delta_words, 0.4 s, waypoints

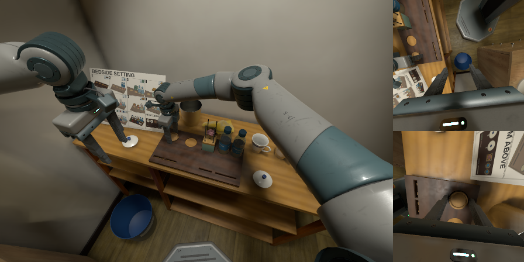R -123 620 524, 0 100 0, 30 0 95, 68. L -241 376 269, 0 100 0, -30 0 -96, 68. Base. Camera 653, 0 74 67, 100 0 0

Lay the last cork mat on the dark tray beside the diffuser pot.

R right 10 up 35 near 14 ccw 1 tipleft 1 open 8 L right 0 cw 1 B499500500
